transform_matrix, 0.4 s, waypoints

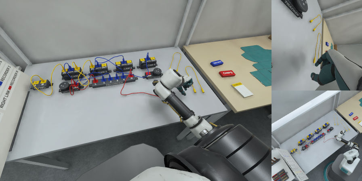R 306 -513 852, -45 -37 -81, 63 -78 0, 12, tips 15 28 125, 15 67 125, 6 44 74, -10 40 66, -21 39 60. Base. Head -29 50. Camera 82 -51 1403, 52 -30 -80, -48 -88 2
matrix: 0.630 0.631 -0.454 0.306 0.511 -0.776 -0.369 -0.513 -0.585 0.001 -0.811 0.852; gripper: 0.012; thumb: 0.015 0.028 0.125; index: 0.015 0.067 0.125; middle: 0.006 0.044 0.074; ring: -0.010 0.040 0.066; little: -0.021 0.039 0.060
base: 0.000 0.000 0.000
head: -0.500 0.867

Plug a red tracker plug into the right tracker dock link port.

matrix: 0.628 0.631 -0.456 0.311 0.509 -0.776 -0.372 -0.507 -0.589 0.002 -0.808 0.854; gripper: 0.013; index: 0.015 0.067 0.126
base: 0.048 0.085 -0.004
